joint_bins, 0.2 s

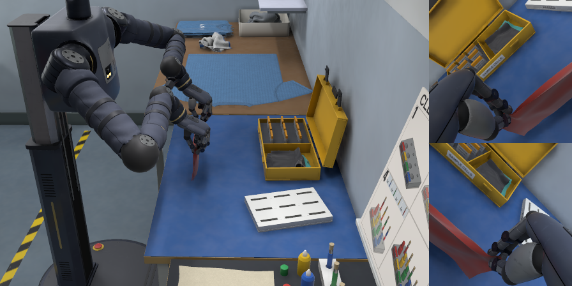R joints 59 38 -87 133 24 -88 81, 405 -69 136, 0 0 -100, 98 20 0, 0, tips 16 35 124, 25 46 124, 6 45 124, -10 43 56, -22 42 51. L joints 55 51 -84 139 23 -87 82, 393 136 137, 0 0 -100, -100 8 0, 0, tips 14 -37 124, 23 -47 125, 7 -48 124, -10 -43 56, -22 -42 51. Torso joints 735. Base. Camera 583 -1496 946, -8 87 -48, 100 8 -1

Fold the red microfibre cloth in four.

127 137 129 131 128 133 126 0 128 128 128 128 128 128 128 128 128 128 128 128 128 128 128 128 119 128 126 127 121 130 0 128 128 128 128 128 128 128 128 128 128 128 128 128 128 128 128 128 128 128
